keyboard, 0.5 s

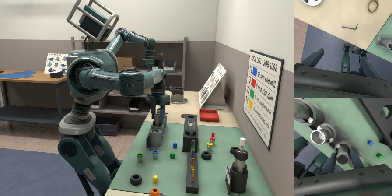R 53 403 1069, 0 100 0, 75 0 -66, 42. L 17 282 1491, 0 100 0, 3 0 -100, 110. Base. Camera 512, 0 27 96, 100 0 0

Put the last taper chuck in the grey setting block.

R> d8 r46 s6 z7
